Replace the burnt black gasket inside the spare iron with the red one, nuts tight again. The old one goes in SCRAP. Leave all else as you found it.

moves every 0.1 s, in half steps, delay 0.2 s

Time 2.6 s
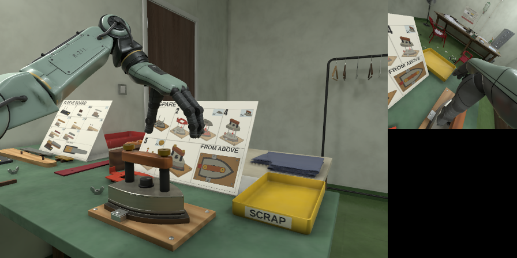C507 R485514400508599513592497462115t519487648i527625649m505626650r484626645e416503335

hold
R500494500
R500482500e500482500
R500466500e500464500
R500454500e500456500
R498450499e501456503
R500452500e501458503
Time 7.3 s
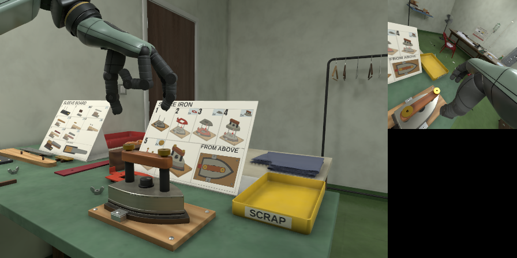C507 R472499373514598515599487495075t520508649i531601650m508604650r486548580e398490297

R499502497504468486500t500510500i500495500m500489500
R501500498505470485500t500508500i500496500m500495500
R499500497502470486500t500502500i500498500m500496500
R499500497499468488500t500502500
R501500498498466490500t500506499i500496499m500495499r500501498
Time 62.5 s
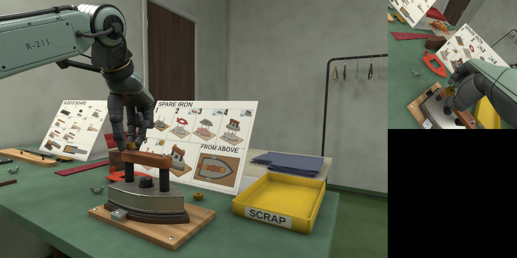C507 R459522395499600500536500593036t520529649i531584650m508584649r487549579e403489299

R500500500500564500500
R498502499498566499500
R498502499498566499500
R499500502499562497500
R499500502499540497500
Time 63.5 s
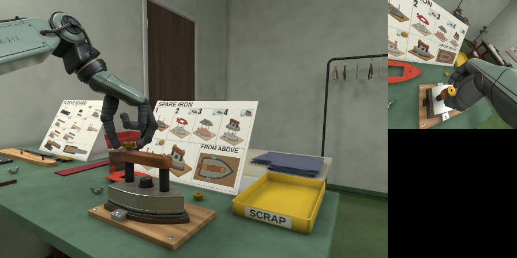C507 R459522396501600500594499533036t520529649i531584650m508584649r487548580e400488305

R499498502500558500500
R499500502498572499500t499505500i500494500m500496500
R499500502498580499500t499504500i500494500m500496500
R499500502498582499500t500504500i500494500m500496500
R500500500498554499500t500504500i500494500m500496500
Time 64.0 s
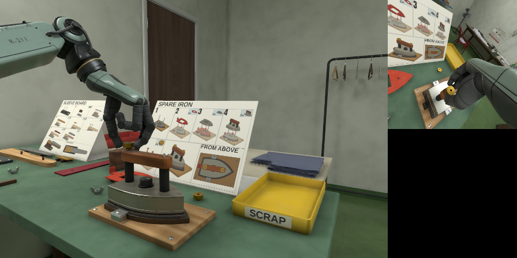C507 R459522395500600501599500488025t520534649i531577650m508579649r487548580e402484317

R500500500497520501500t501500500i500500499m500496501
R499500497499504502500t501505499i499496499m500498500
R499500497500498500500t502513497i498493498m499496498r500500497
R500500500500470500500t502520494i498489497m499493496r500500496
R500502500500436500500
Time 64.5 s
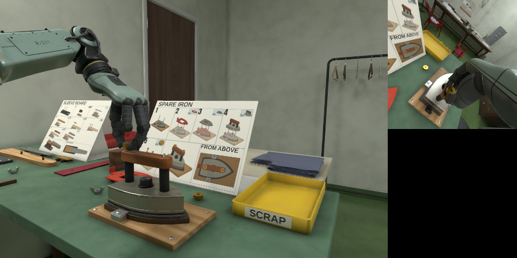C507 R459522396500600500590500457020t520536649i531574650m508575650r487548580e403481324

R501500498500420500500t501520494i498488496m500492497r500500496
R501498498500420500500
R501500498500424500500r500500497
R501500498503428499500r500501497
R501498498503432499500
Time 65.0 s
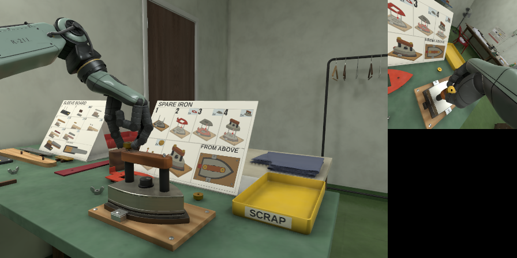C507 R459522396500600499598501518017t520538649i531573650m508574649r487548573e400488308

R501498498502434501500r500501497
R501500498502434501500
R501500498503434499500r500501498
R501498498501436498500
R503498499500436500500t500519494r500502498
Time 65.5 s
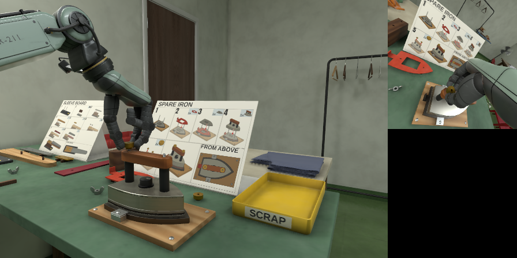C507 R459522396500600500567500574016t520538649i531573650m508574649r487550569e401490299

R502500501501434503500
R502500501502434501500
R503498499500432500500
R502498501500428500500
R502500501499426502500
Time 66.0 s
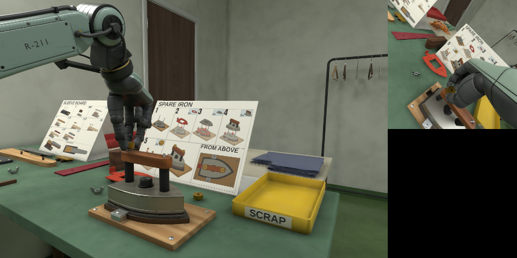C507 R459522395501600500511500599016t519538649i531573650m508574649r487552567e408488302

R502498501499422502500
R502498501499418502500
R502498501499416502500
R502498501499412502500
R501498503499416502500
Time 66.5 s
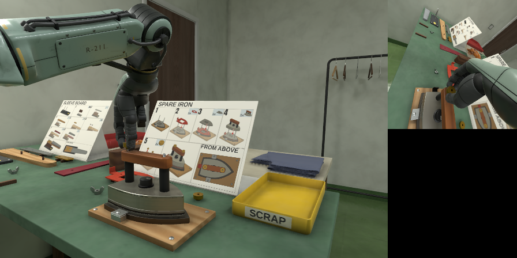C507 R459522395501600500440501580016t518538649i531573650m508574650r487552567e424479315

R499494502499446502500
R499490502500480500500
hold
Rt502517495i498490497m500493497
Rt502513497i498491498m500494498
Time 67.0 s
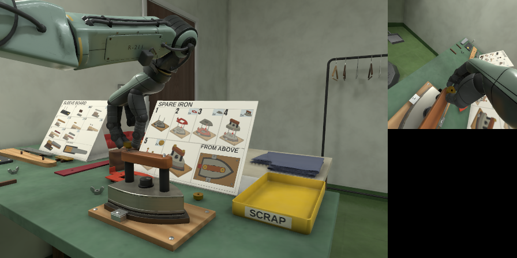C507 R459521396501600500409500542016t518538649i531573650m508574650r487552567e431472325

Rt502513496
Ri498491497
R500490500500504500500
R498478499500510500500
R492478499500516500500
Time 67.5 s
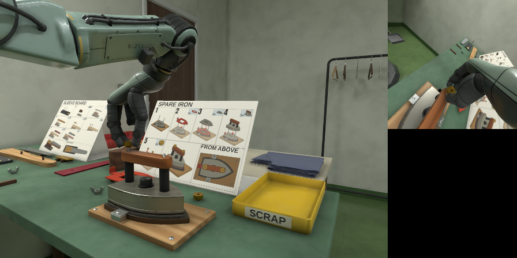C507 R459521396500600500409500542017t519537649i531572651m508574650r487552567e431472325

R487482500500520500500
R479496503499526502500t502515496
R471508506500530500500t502517495i498490497m500493497
R467520505500532500500t502519494i498489496m500492496
R470524504502534501500t502520494
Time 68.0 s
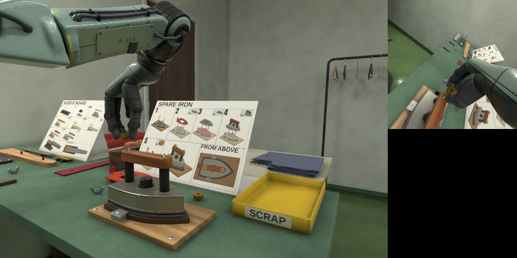C507 R456517396500600500419500559017t519537649i531572650m508574650r487552567e425477320

R470528504502536501500
R472530503500536500500
R472530503500534500500
R472530505503534499500
R474530504501536498500
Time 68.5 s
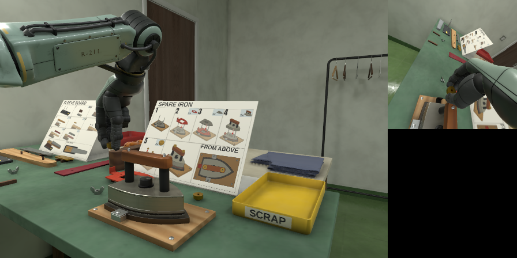C507 R447524397500600499444500583016t518537648i531572650m508574649r487552567e414484310

R474530504500536500500
R474530504502534501500
R475532502503534499500
R476532504501534498500
R476534504500534500500
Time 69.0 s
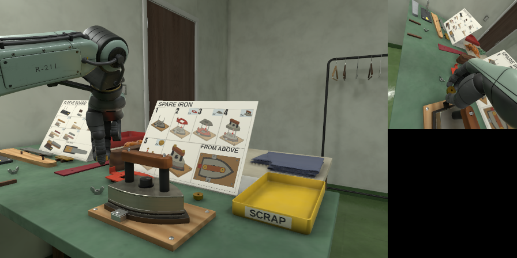C507 R440533399500600500475500597016t518537648i531572650m508574649r487552567e403489300

R477534503500536500500
R477534503501536498500t504520494m500492497
R477534503501536498500
R479534502501536498500
R481536502500534500500
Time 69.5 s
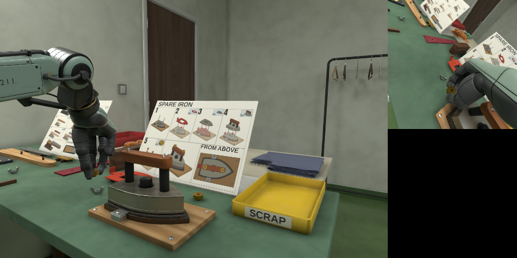C507 R434542400500600500510500600016t519537648i531572650m508574649r487552567e395491293

R483538503500534500500
R486536502503534499500
R488534501503532499500
R491530500500528500500
R496526500500522500500
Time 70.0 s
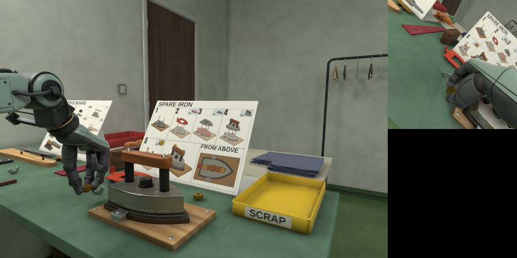C507 R429552400500600500542500591017t519538649i531572650m508574649r487552567e392491290

R500524500
R500522500500502500500t502517495m500493498
R500514500t502514496i498491497m500495498
hold
Rt502515496m500494498
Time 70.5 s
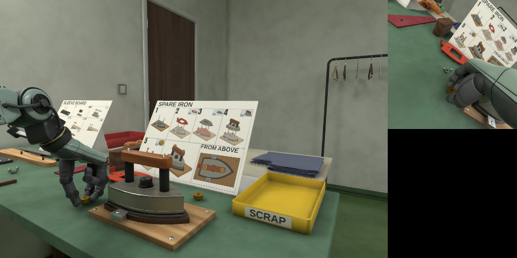C507 R428560400500600500554500584017t519537649i531572650m508574649r487552567e392491290

Rt502514496m500495498
Rt501511497i498493498m500496498
R500502500t501504499i499497499m500498499
R500504500t500499500i500501500m500501500
R500502500
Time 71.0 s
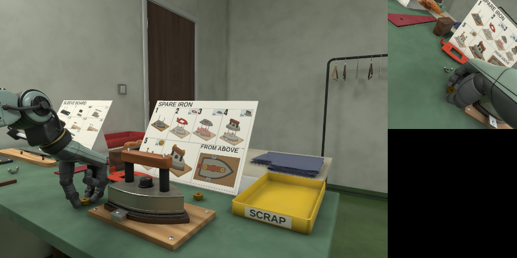C507 R428560400500600500554500584017t519537649i531572650m508574649r487552567e392491290

Ri500501500m500501500
Rt500499500i500501500m500501500
R501498498t500497500i500503500m500503500
R501484498t501493500i500509500m500507500r500499503
R500462500501500498500t501491500i499513500m500510500r500497507
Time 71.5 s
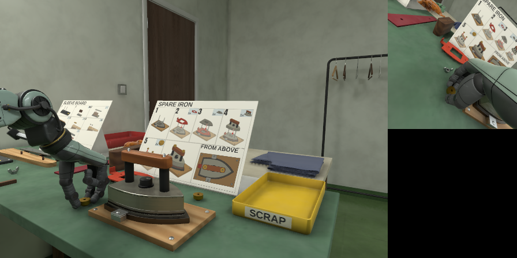C507 R428560400500600500554500584021t519535649i531574650m508577650r487552567e392491290

R500436500504500495500t501490500i499512500m500511500r500497508
R503414497507500494500t500490500i500510500m500511500r500498508
R510404493510500493500i500506500m500507500r500500505
R519400493510500492500m500503500r500500504
R531408490508500493500
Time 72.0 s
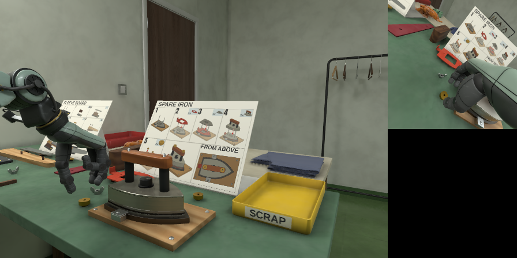C507 R429543400503600505554494584050t520522649i531590650m508592650r487548577e391492286

R542422486508500493500
R555442481510500493500
R566458480509500495500
R580478475508502493500
R590494471509502491500
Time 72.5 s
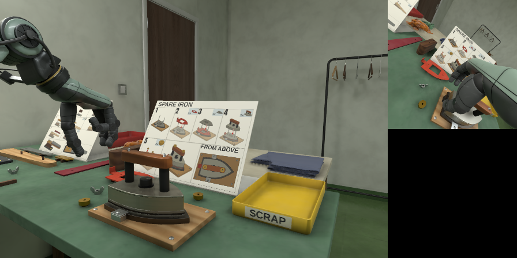C507 R441522396510598514553483583054t519519649i531592650m508593650r487548580e391492284

R593506470510500492500
R590508471510500492500
R575506475508500493500
R554504483505502494500
R531502490
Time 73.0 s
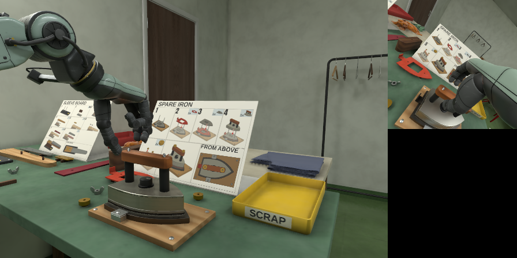C507 R465521389517596523551472581054t519519649i531592650m508593650r487548580e392492283

R511500496501500498500
hold
hold
R500516500t500503500i500498500m500499500
R500532500t500506500i500494500m500495500
